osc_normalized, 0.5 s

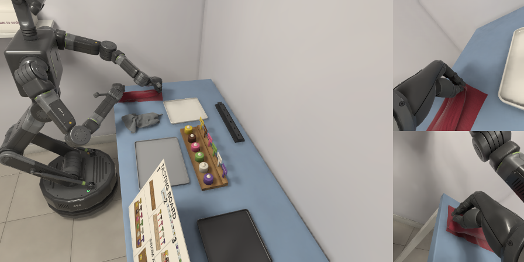R 360 36 863, 6 48 -88, 10 87 48, 0, tips 17 43 124, 24 49 125, 6 47 125, -10 43 56, -22 42 51. L 627 54 860, 19 21 -96, -64 -71 -29, 0, tips 14 -41 125, 24 -47 125, 6 -51 126, -11 -43 56, -22 -42 51. Base. Camera 427 -1374 1770, 24 72 -66, 96 -26 7

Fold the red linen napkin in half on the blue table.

[0.013, 0.265, 0.162, 0.003, 0.002, 0.013, 1.00, 0.000, 0.000, 0.000, 0.000, 0.000, 0.000, 0.000, 0.000, 0.000, 0.000, 0.000, 0.000, 0.000, 0.000, 0.000, 0.013, 0.266, 0.163, -0.116, 0.104, -0.003, 1.00, 0.000, 0.000, 0.000, 0.000, 0.000, 0.000, 0.000, 0.000, 0.000, 0.000, 0.000, 0.000, 0.000, 0.000, 0.000, 0.000, 0.000, 0.000]
